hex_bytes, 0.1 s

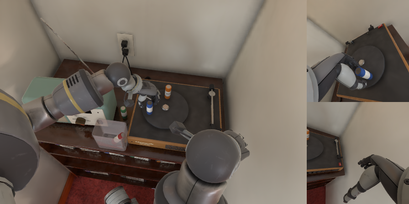R 160 448 162, 0 100 0, 81 0 59, 81, tips 13 -10 103, 18 89 104, 3 90 105, -11 90 102, -24 88 86. L -6 610 408, -4 100 -2, -93 -4 -36, 36, tips 13 -15 105, 18 -63 106, 3 -63 105, -11 -63 102, -23 -65 92. Camera 741, 2 83 56, 100 -2 0

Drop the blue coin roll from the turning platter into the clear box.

8057FD8008008008000008008008008008008008008008008008008008008008007006BF8008347FE801C9C8007DA80080083080080083180080082B80080082F800
